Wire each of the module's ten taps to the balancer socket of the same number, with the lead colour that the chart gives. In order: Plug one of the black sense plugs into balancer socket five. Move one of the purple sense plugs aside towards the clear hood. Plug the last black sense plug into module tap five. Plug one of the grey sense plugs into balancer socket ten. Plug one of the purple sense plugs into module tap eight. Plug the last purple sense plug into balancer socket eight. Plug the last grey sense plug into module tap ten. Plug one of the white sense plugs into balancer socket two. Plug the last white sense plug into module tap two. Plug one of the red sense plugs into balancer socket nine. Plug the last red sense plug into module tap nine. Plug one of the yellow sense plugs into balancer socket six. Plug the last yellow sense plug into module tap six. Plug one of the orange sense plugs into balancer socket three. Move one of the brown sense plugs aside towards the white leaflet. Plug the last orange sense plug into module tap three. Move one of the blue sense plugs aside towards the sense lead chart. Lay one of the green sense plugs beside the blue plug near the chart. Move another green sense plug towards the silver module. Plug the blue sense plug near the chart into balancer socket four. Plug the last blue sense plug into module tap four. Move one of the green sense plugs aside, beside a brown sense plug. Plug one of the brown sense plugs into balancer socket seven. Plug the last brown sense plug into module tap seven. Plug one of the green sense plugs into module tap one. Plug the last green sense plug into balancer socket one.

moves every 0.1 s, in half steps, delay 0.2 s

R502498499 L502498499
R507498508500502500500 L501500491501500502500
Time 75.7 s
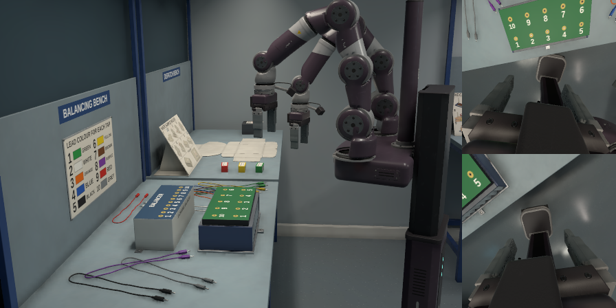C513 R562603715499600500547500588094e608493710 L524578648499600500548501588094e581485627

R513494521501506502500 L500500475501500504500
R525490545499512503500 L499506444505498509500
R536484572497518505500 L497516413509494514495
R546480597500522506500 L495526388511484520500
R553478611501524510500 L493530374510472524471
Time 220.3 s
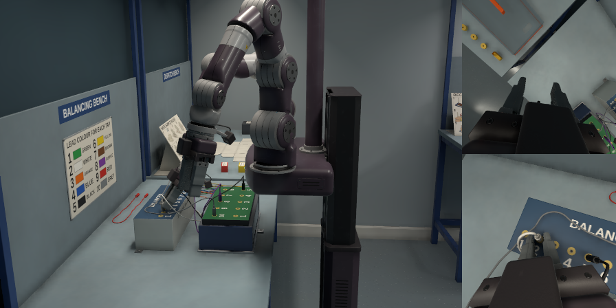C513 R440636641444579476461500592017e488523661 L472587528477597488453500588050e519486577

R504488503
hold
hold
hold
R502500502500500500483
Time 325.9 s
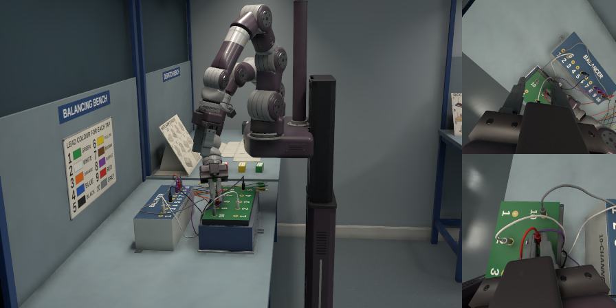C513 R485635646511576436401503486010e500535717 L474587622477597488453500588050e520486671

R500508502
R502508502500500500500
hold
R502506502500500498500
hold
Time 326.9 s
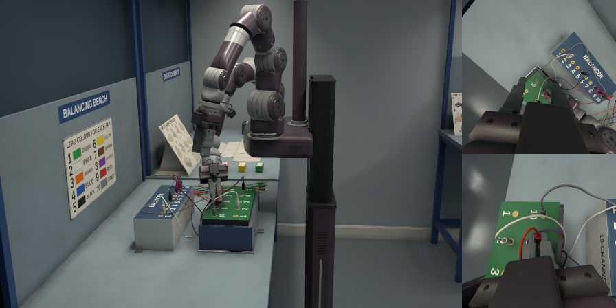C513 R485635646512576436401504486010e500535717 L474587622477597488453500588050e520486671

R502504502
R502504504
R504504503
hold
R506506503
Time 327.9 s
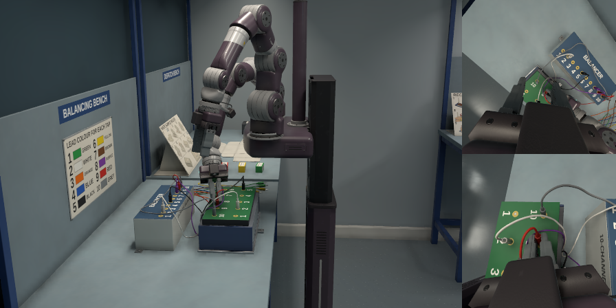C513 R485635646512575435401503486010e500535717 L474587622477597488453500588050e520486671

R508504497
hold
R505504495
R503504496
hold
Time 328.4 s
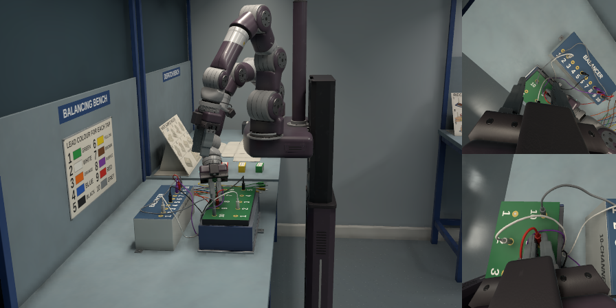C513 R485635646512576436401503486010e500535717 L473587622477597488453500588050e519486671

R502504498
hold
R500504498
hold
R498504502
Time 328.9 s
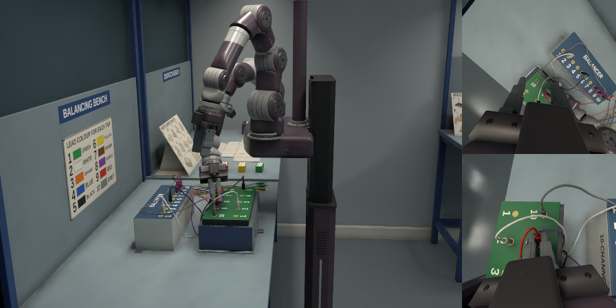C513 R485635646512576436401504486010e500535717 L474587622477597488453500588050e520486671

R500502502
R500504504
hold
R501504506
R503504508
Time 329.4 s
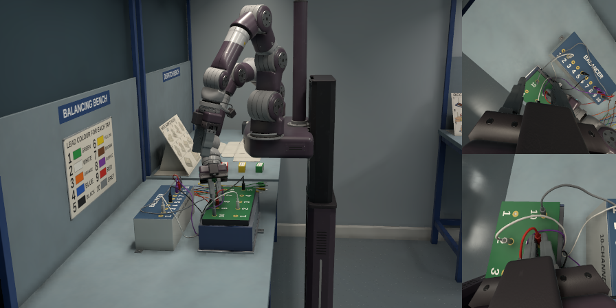C513 R485635646513576436401504486010e500535717 L474587622477597488453500588050e520486671

R505504507
R507504507
hold
R509506509
R511506507
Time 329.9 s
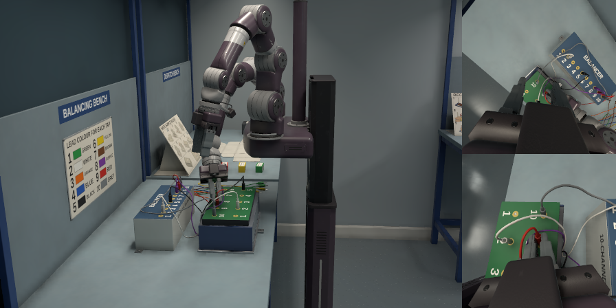C513 R485635646512575435401504486010e500535717 L474587622477597488453500588050e520486671

R513506507
R513506505
R514506502
hold
R514506500
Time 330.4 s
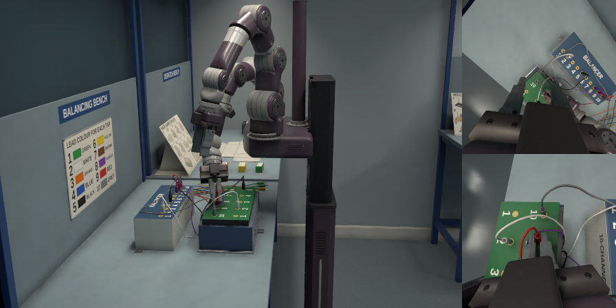C513 R485635646511575435401503486010e501535717 L473587622477597488453500588050e520486671

hold
R510506499502500496500
R506506501500502496500
R502506502500504498500
R500506502
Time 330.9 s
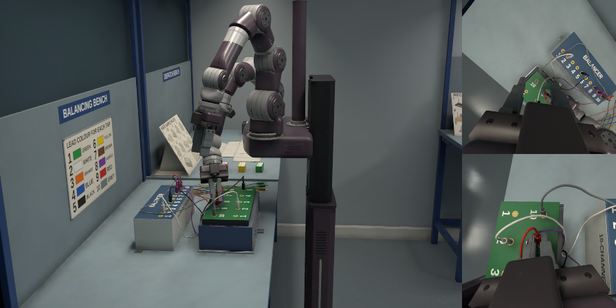C513 R485635646511576436401503487010e501535717 L473587622477597488453500588050e520486671

R498506502502502498500
R498504504
R498504504
hold
hold
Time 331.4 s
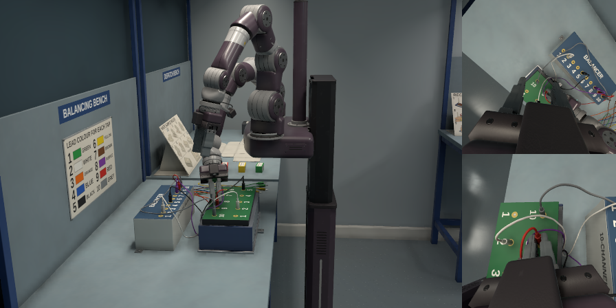C513 R485635646511576435401505489010e500535717 L474587622477597488453500588050e520486671

R496504502
hold
R494504503
R492504501
R490504501
hold
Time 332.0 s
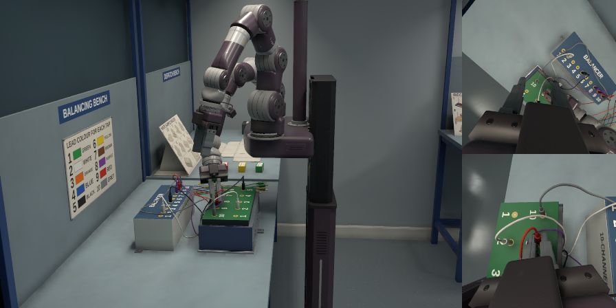C513 R485635646511575435401505489010e500535717 L474587622477597488453500588050e520486671

R486504502
R484504502
hold
R496500502500500500500
hold
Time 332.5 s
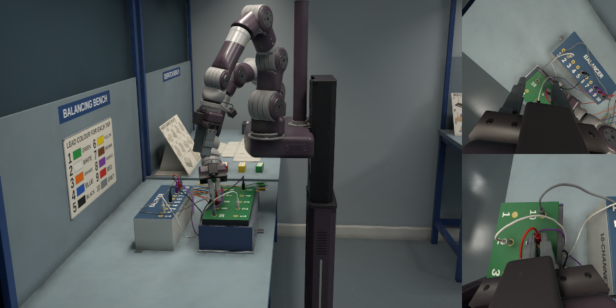C513 R485635646513575436401506488010e499536717 L474587622477597488453500588050e520486671

hold
R496500502
hold
hold
R496496502
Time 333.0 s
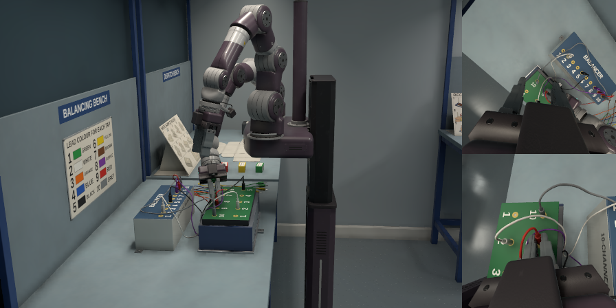C513 R485635646514575435401507488010e499535717 L474587622477597488453500588050e520486671

R496490502
R496484502
R498482502
R502488502
hold
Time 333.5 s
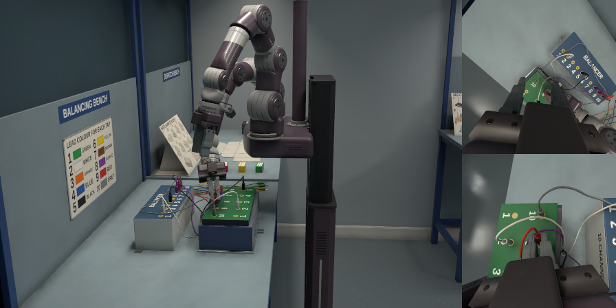C513 R484633646513575436401506488010e499534717 L473587622477597488453500588050e520486671

hold
hold
R502502502494500501500
R502504504488500503500
R502506504487500506500
R503508506489500505500
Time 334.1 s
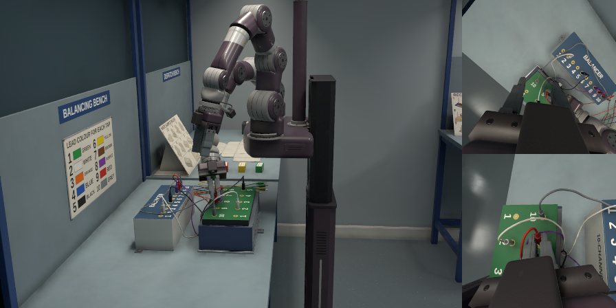C513 R484633646513575435401506488010e499533718 L474587622477597488453500588050e520486671

R502504504492500503500
hold
hold
hold
R500500502
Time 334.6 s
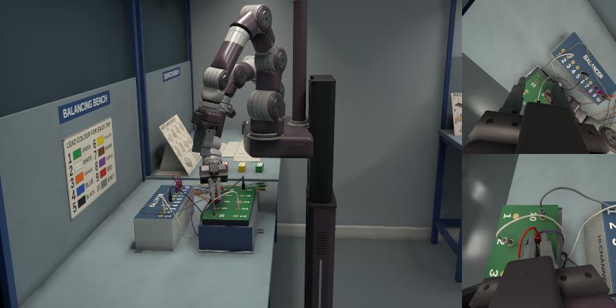C513 R485634646510569429401502488010e500536719 L474587622477597488453500588050e520486671

R500504502
R500506502
R502506502
R502508502
hold
R502506502
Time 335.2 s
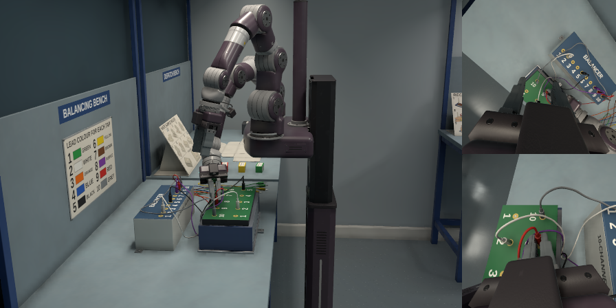C513 R484635646510569428401502487010e500537719 L474587622477597488453500588050e520486671

hold
R500506500
R500504502
R500504504
R502504504
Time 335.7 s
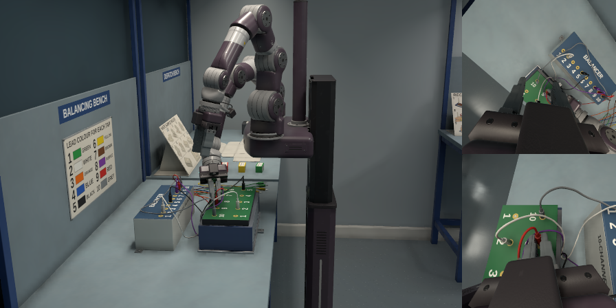C513 R484635646511569429401502487010e500537719 L474587622477597488453500588050e519486671

R502506504
R504506503
R504504502
hold
R500502502
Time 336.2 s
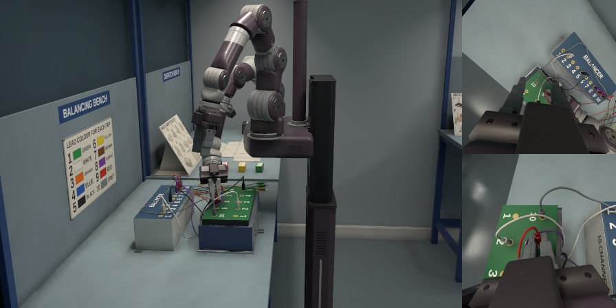C513 R485635646510569429401502487010e500537719 L474587622477597488453500588050e520486671

R500504502
hold
R500506502
hold
R500508502500500500500
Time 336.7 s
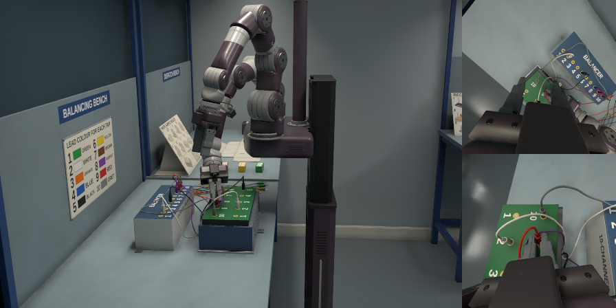C513 R485635646511569428401502487010e500537719 L474587622477597488453500588050e520486671

hold
hold
R502506502
R502506504500500498500
hold
hold
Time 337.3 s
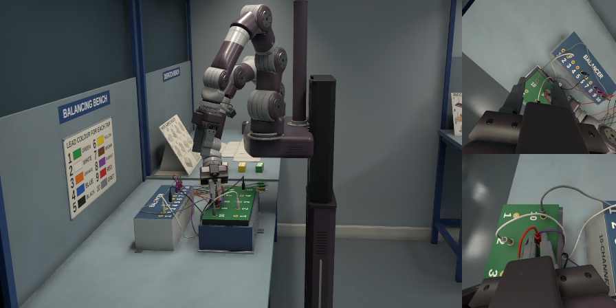C513 R485635646511569428401502487010e500537719 L474587622477597488453500588050e519486671

hold
R502504502
hold
R502506504
hold
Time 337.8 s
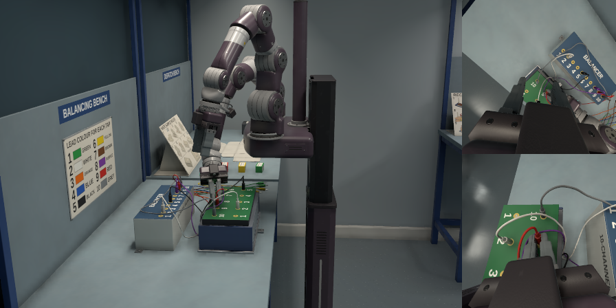C513 R485635647511568428401503487010e499538719 L474587622477597488453500588050e520486671

R500504502
R500506504
R503506506
R505506505
R504504503
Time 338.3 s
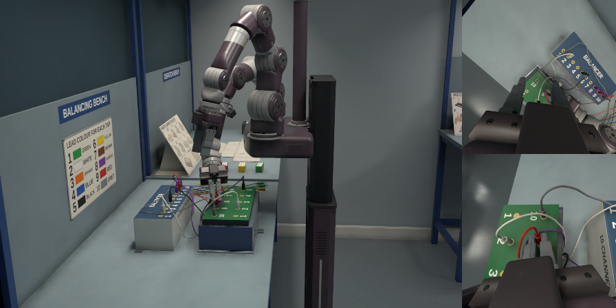C513 R485635647512568427401503487010e499538719 L474587622477597488453500588050e520486671

hold
R504506503
R504506502
hold
R504506500
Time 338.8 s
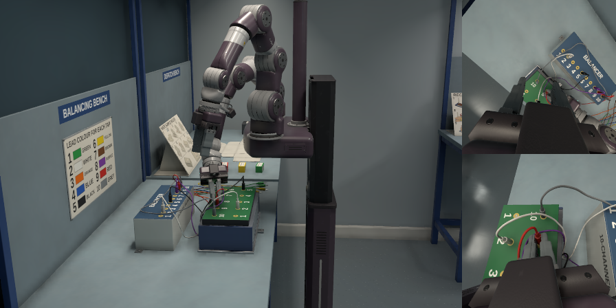C513 R485635647511568427401503487010e499538719 L474587622477597488453500588050e520486671

R502506500
R500506500
hold
R498506500
R498504502
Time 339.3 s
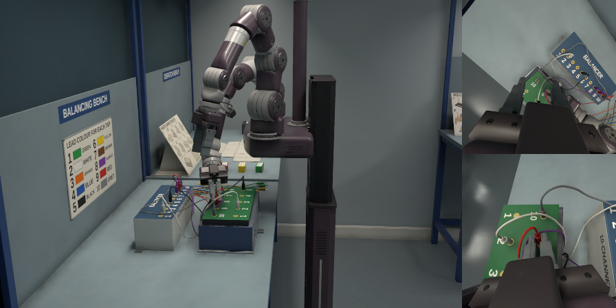C513 R485635647512568428401503487010e499538719 L474587622477597488453500588050e519486671

R496504502
R496504504
R499504506
hold
R497506508
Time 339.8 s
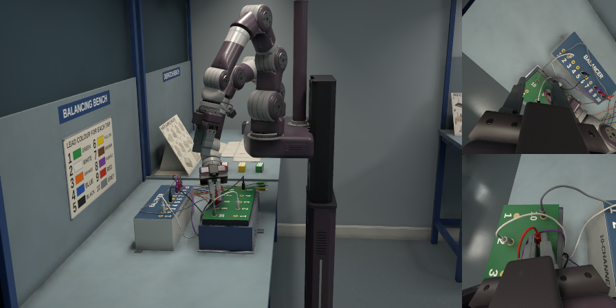C513 R485635647512568427401504487010e499538719 L474587622477597488453500588050e520486671

R499506508
R503504510
R503506510
hold
R505506507
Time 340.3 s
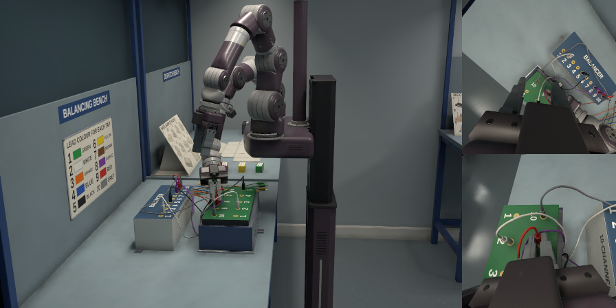C513 R485635647512567427401503487010e499538720 L474587622477597488453500588050e520486671

R507506509
R507508507
R509508505
hold
R508506503
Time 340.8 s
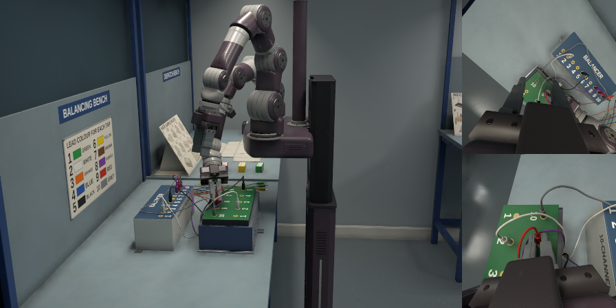C513 R485635647511567427401502487010e499538719 L474587622477597488453500588050e520486671

R508508501
R508508499
R508506499
R506506497
R505506495
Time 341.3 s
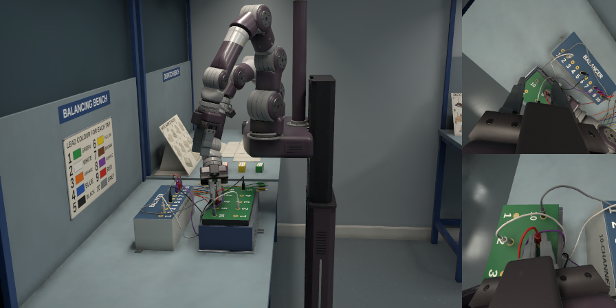C513 R485635647511568427401502487010e500538719 L473587622477597488453500588050e520486671

R503506494
R501506494
hold
R499504494
R495504495
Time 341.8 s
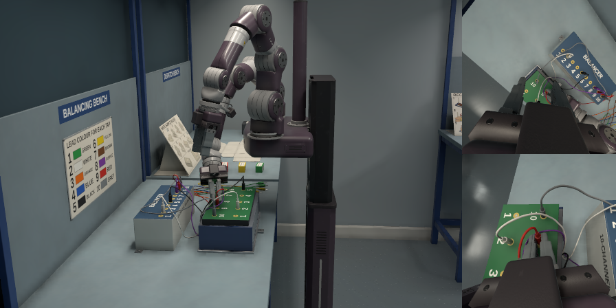C513 R485635646512569428401503487010e499538719 L474587622477597488453500588050e519486671

hold
hold
R496504496500500502500
R498504500500498502500
R500504502498496502500
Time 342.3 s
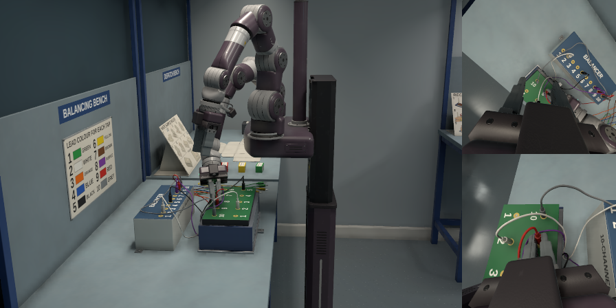C513 R485635646512569428401504487010e499538719 L474587622477597488453500588050e520486671

R500504504
R503504506500498502500
R503504506502498502500
hold
hold
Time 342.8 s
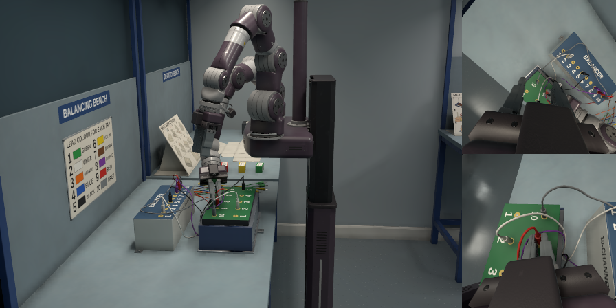C513 R485635647514568428401503484010e498538719 L474587622477597488453500588050e520486671

R501506510
R503506512
hold
R506506513
R506508515
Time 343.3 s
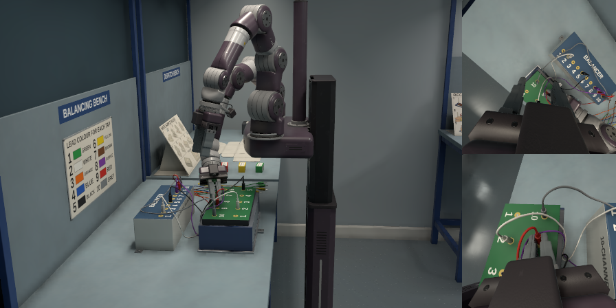C513 R485635647514568428401502484010e498538719 L474587622477597488453500588050e520486671

R508508517
R510508517
R502498504500500500500
hold
hold
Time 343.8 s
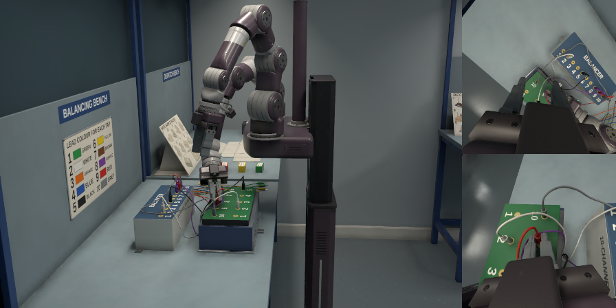C513 R485635647513567427401501484010e499538720 L474588622477597488453500588050e520486671

hold
hold
R502500504
R500494504
R502488504
